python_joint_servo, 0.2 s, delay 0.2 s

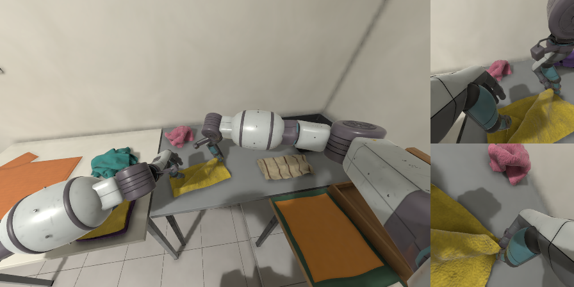R joints 98 36 -87 100 51 -85 46, 725 -126 838, -25 -36 -90, 92 19 -33, 0, tips 22 47 154, 31 63 155, 5 56 152. L joints 73 52 -69 131 17 -69 96, 633 73 901, 21 -39 -90, -97 -17 -15, 40, tips 22 -27 154, 30 -88 155, 5 -88 155. Torso joints 452. Base. Head -10 42. Camera 212 -14 1415, 73 -13 -67, -17 -98 0
right.servo_j([1.715, 0.636, -1.525, 1.747, 0.890, -1.485, 0.805])
right.gripper.move(0.000)
right.move_thumb(0.022, 0.047, 0.154)
right.move_index(0.031, 0.063, 0.155)
right.move_middle(0.005, 0.056, 0.152)
left.servo_j([1.279, 0.916, -1.201, 2.292, 0.305, -1.200, 1.677])
left.gripper.move(0.040)
left.move_thumb(0.022, -0.027, 0.154)
left.move_index(0.030, -0.088, 0.155)
left.move_middle(0.005, -0.088, 0.155)
torso.move(0.452)
base.move(0.000, 0.000, 0.000)
head.move(-0.175, 0.734)

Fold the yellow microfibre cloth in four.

right.servo_j([1.706, 0.695, -1.507, 1.825, 0.869, -1.454, 0.827])
right.move_thumb(0.026, 0.084, 0.137)
right.move_index(0.028, 0.038, 0.143)
right.move_middle(0.007, 0.049, 0.148)
left.servo_j([1.279, 0.915, -1.202, 2.293, 0.303, -1.201, 1.677])
left.gripper.move(0.041)
left.move_index(0.030, -0.089, 0.155)
left.move_middle(0.005, -0.088, 0.154)
head.move(-0.176, 0.735)
